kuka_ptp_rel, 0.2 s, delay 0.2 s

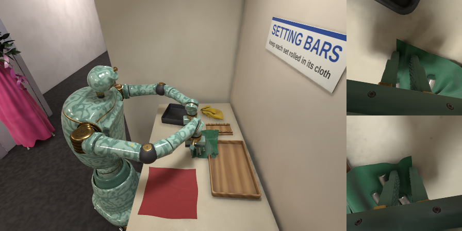R joints 96 15 -83 61 118 -111 -7, 628 -104 13, 0 1 -100, -100 1 0, 18. L joints 102 15 -94 64 -121 103 108, 619 95 13, 0 -1 -100, 100 2 0, 18. Torso joints 226. Base. Camera 577 -816 786, -7 82 -57, 100 5 -5

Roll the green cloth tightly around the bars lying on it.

R: PTP_REL {A1 -0.01, A2 -0.16, A3 0.11, A4 -0.58, A5 -0.10, A6 0.02, A7 -0.46}
R: GRIP(11.6)
L: PTP_REL {A1 -0.10, A2 -0.07, A3 0.00, A4 -0.17, A5 -0.15, A6 -0.31, A7 0.07}
L: GRIP(11.6)
